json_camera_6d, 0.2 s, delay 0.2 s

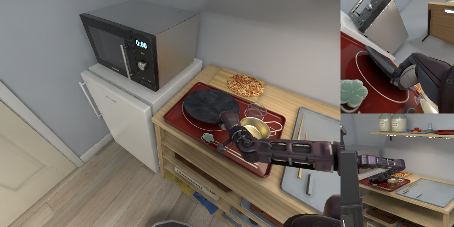R 210 30 649, -8 8 99, -11 -99 7, 0, tips 11 26 104, 17 38 104, 4 39 103, -8 38 101, -22 38 91. Base. Head -10 48. Camera 1381, 0 -66 -75
{"arm": {"position": [0.210, 0.030, 0.649], "rotation": [-0.990, 0.103, -0.092, -0.109, -0.992, 0.070], "gripper": 0.000, "thumb": [0.011, 0.026, 0.104], "index": [0.017, 0.038, 0.104], "middle": [0.004, 0.039, 0.103], "ring": [-0.008, 0.038, 0.101], "little": [-0.022, 0.038, 0.091]}, "base": [0.000, 0.000, 0.000], "head": [-0.175, 0.846]}

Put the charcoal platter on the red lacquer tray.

{"arm": {"position": [0.210, 0.050, 0.666], "rotation": [-0.990, 0.103, -0.092, -0.111, -0.990, 0.083], "gripper": 0.000, "thumb": [0.015, 0.063, 0.083], "index": [0.015, 0.018, 0.092], "middle": [0.004, 0.037, 0.102], "ring": [-0.009, 0.034, 0.097], "little": [-0.022, 0.038, 0.091]}, "base": [0.000, 0.000, 0.000], "head": [-0.175, 0.846]}
